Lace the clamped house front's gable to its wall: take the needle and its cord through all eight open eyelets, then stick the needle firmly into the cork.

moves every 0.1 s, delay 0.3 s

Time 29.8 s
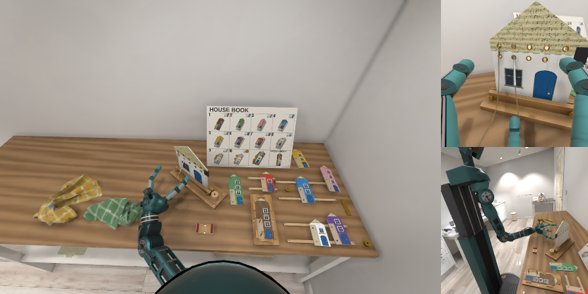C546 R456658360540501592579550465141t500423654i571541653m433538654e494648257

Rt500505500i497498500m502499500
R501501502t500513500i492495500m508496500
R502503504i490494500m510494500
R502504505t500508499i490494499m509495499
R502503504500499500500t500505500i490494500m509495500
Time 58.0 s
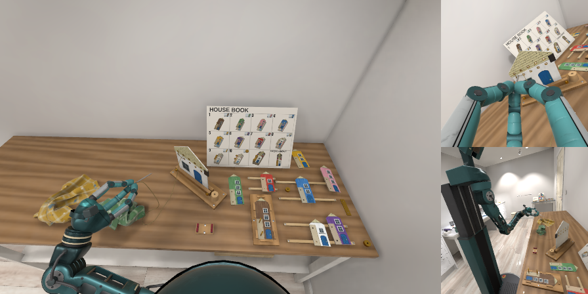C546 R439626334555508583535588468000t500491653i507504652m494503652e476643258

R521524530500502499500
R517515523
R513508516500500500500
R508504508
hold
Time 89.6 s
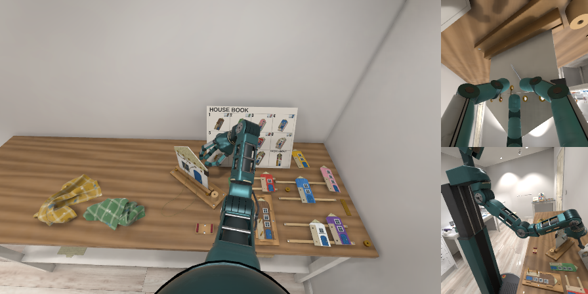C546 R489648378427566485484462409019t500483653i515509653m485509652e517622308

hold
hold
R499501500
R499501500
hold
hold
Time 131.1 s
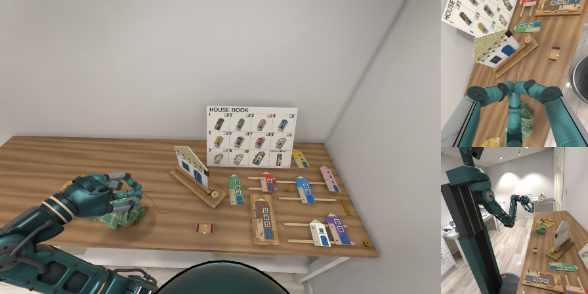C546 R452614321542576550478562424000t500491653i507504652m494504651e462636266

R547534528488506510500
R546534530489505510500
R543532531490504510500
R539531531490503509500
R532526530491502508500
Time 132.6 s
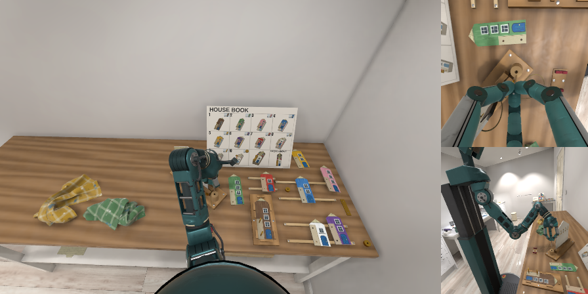C546 R498650352515599506451513414000t500491653i507504652m494504651e494639286

R502503500
R503506500
R503507501500500501500
R503507501
R501508501
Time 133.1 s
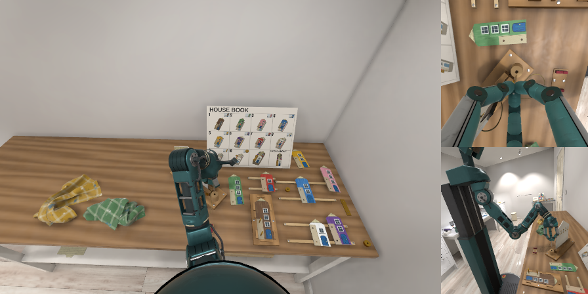C546 R498651352515599506451513414000t500491653i507504652m494504651e494640285

R498509500
R497509500
R499509500
R500508500
R501507500
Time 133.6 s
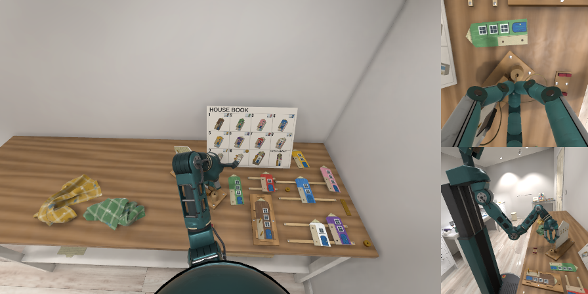C546 R498656353514599506451513414000t500491653i507504652m494504651e495641283

R501505500
hold
hold
hold
hold
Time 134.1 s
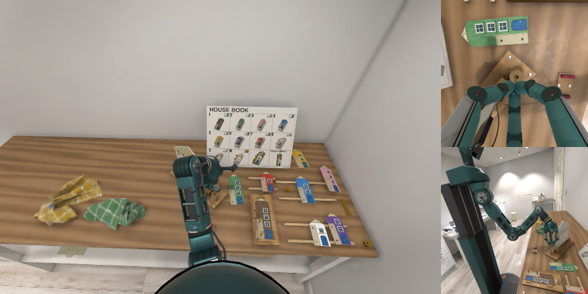C546 R498659353514599506451513414000t500491653i507504652m494504651e496642281

Rt500499500i501501501m498501501
Rt500493500i507504501m492505501
Rt500491499i509505501m490506501
hold
Rt500498500i503502500m497501500
Ri499500500
Rm502499500
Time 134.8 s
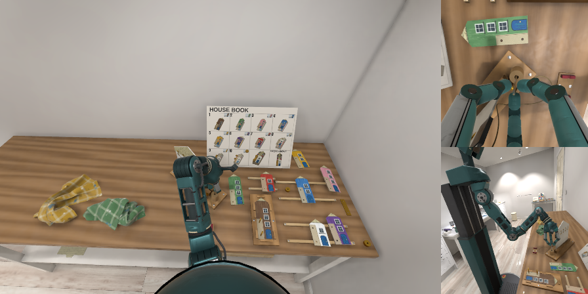C546 R498659353514599507451513414017t500483652i514508652m485508652e496642281

R500497500499501502500
R500493500498501504500
R501491500497500506500
R501491501497500507500
R501490501497500507500
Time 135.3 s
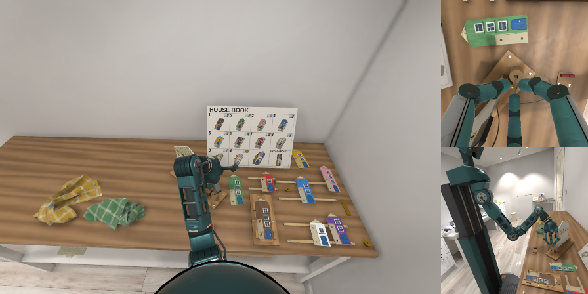C546 R498658353513599505450511414016t500484652i514508652m486508652e496641282

R501490500497500506500
R501493500498500504500
R500497500499500502500
hold
hold
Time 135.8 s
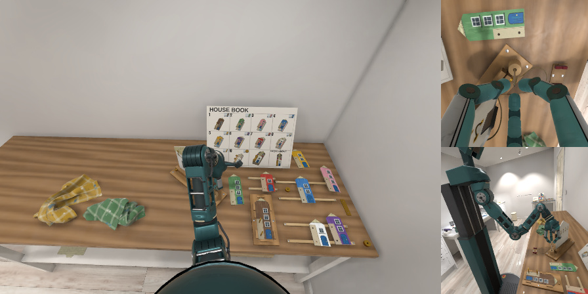C546 R498653353501600500449500414016t500484652i514508652m486508652e498638288

hold
Rt500505500i496498500m504498500
hold
Rt500505500i496497500m504498500
Rt500505500i495497500m504497500
Rt500505500i495497500m504497500
Rt500505500i495497500m504497500
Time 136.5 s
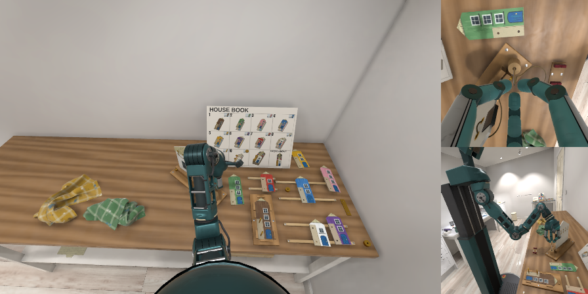C546 R498653353500600500449500414008t500488652i511506653m489506653e498638289

Rt500504500m505497500
Rt500505498i494496497m506497497
R500502501t500506497i493496496m507496496
R500504501
R500506500i493496496
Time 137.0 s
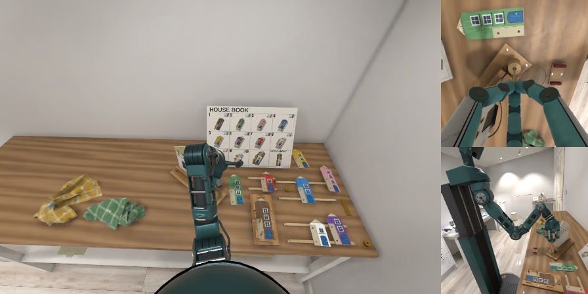C546 R498653353500600500449500414000t500492654i507504654m493504654e498638289

R500507500
R500507500t500508497i490494495m509495495
R500508500t500506497i492495496
R500511499
R500514499
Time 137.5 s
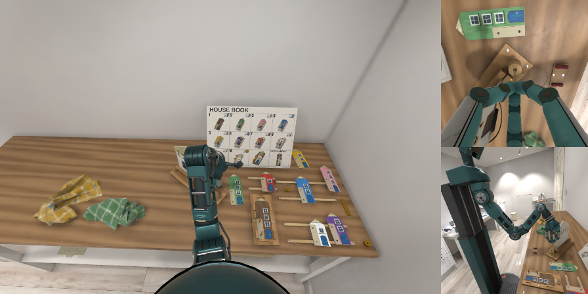C546 R498655354500600500449500414000t500495652i505503652m495503652e498639288

R499514500
R499514501
hold
hold
hold
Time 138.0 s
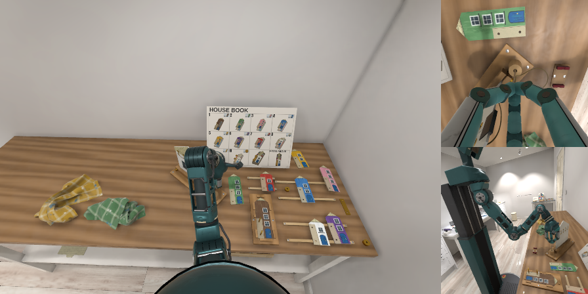C545 R498656355500600502449501414000t500495652i504502652m496503651e498639288

hold
R499504501t500503499i495497497m504498498
R498495500498499500500t500487502i510506501m490506502
R495486495502496496500t500466502i525515502m471517502
R492479487507494492500t500457500i536521500m468518501
R488481480511492489500t500468499i531518500m470517500
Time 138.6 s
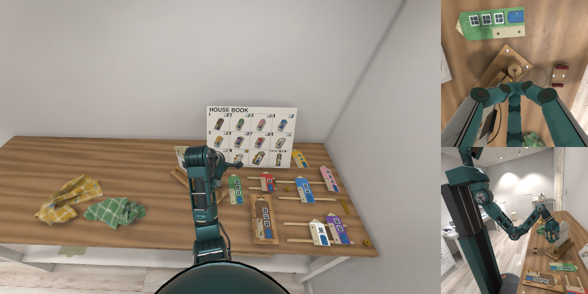C546 R498654353500600500449500414000t500493652i506503652m494504652e498639288

R485486479513490488500t500484498m482510498
R482490481513489487500i509505499
R481491484513489487500m496502499
R479492485513489487500
R478493485513488488500
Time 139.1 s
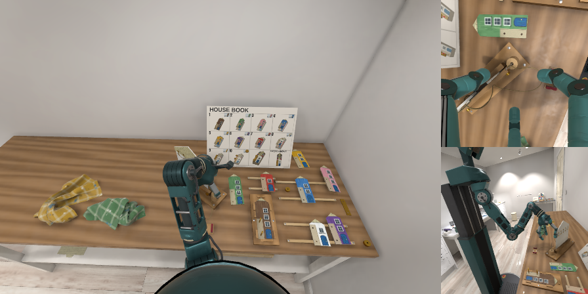C546 R492646345518596521466526410081t500451653i542524653m458524653e493644276

R478492485512488488500
R478492485512488488500
R478492485513487489500
R479492484513487489500
R481491483512486490500
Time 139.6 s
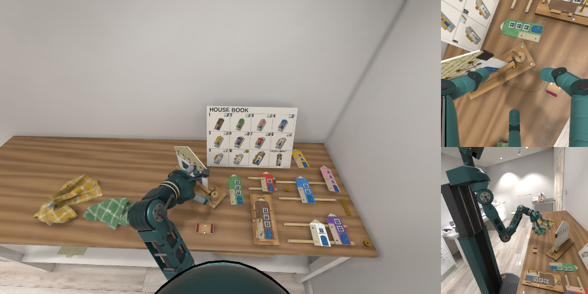C546 R481641337531582549495552415084t500450652i543525653m457525652e494648259

R483491483511486491500
R487491485510488493500
R491493488508491494500
R495496493504495497500
hold
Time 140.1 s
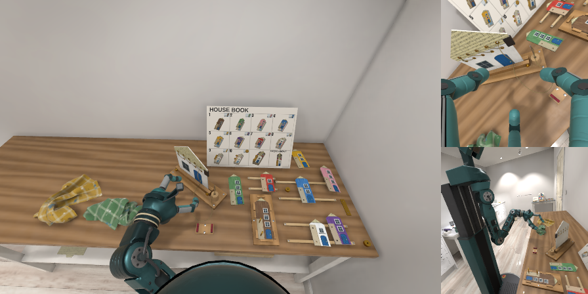C546 R471635329529562573525568431084t500450652i543525653m457525652e504650247

hold
hold
hold
hold
hold
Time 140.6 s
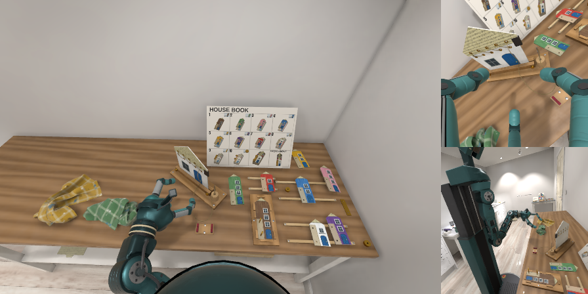C546 R470634327528559576530570435084t500450652i543525653m457525652e507650246

hold
hold
hold
hold
hold
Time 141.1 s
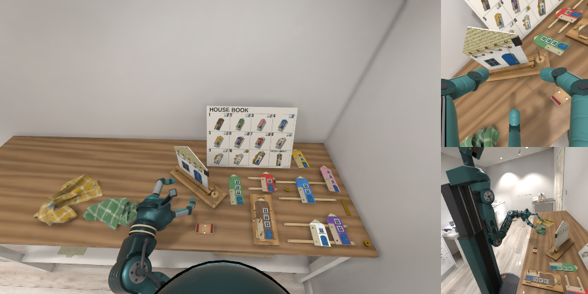C546 R470634327528559576530570435084t500450652i543525653m457525652e507650246

hold
hold
hold
hold
hold
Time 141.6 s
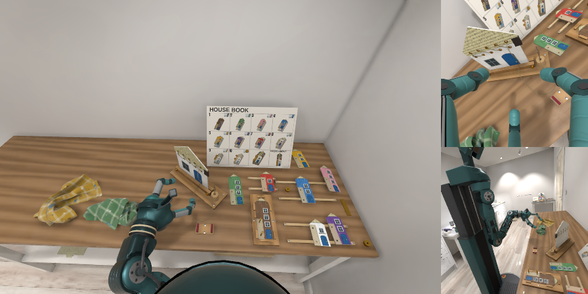C546 R470634327528559576530570435084t500450652i543525653m457525652e507650246

done
